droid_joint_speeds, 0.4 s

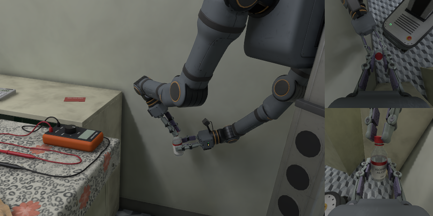R joints 12 -9 30 92 -57 37, 432 83 569, 35 90 -26, 94 -34 9, 39. L joints 18 2 64 35 -102 -137, 434 107 641, -32 -54 -78, -70 69 -19, 20. Torso joints 646. Camera -417 629 1102, 83 -44 -35, -44 -89 8

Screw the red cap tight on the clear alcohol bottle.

[0.01, 0.00, -0.01, -0.01, -0.01, 0.01, 0.41, 0.00, 0.00, 0.00, 0.00, 0.00, 0.00, 0.90, 0.000]
